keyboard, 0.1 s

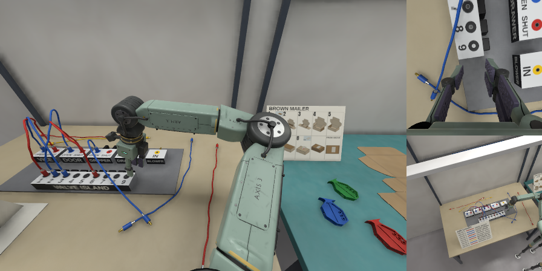R -263 406 373, -24 97 5, 18 -1 98, 40. Base. Camera 517, 0 57 82, 100 0 0

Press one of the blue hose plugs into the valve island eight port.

> d10 f2 s22 k1 e4 l4
